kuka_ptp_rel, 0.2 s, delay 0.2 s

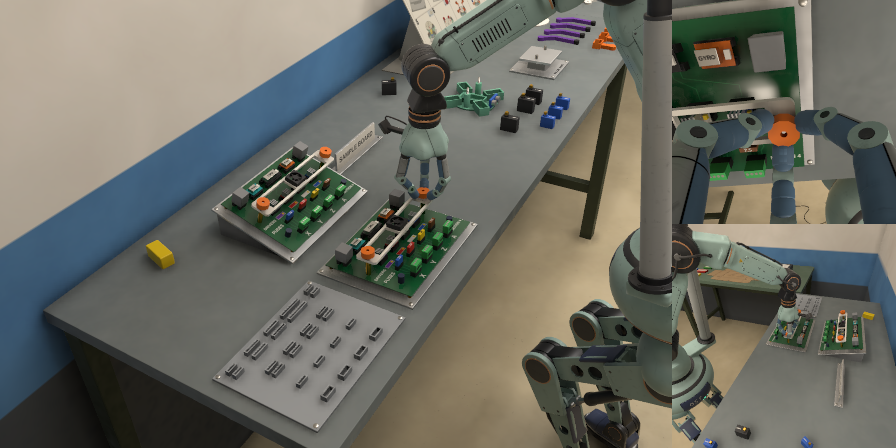R joints -54 17 96 -10 60 168, 285 388 67, -1 0 -100, -33 -94 0, 19, tips 0 -18 146, 15 10 146, -16 8 147. Torso joints 154. Base. Camera -500 1229 820, 64 -50 -59, -65 -76 -6

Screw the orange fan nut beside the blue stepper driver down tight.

PTP_REL {A1 -0.09, A2 0.03, A3 0.01, A4 -0.04, A5 0.10, A6 -21.58}
GRIP(32.7)
SET_thumb({thumb_x 0.0, thumb_y -2.3, thumb_z 0.2})
SET_index({index_x 2.8, index_y 1.2, index_z 0.1})
SET_middle({middle_x -3.0, middle_y 1.9, middle_z -0.8})
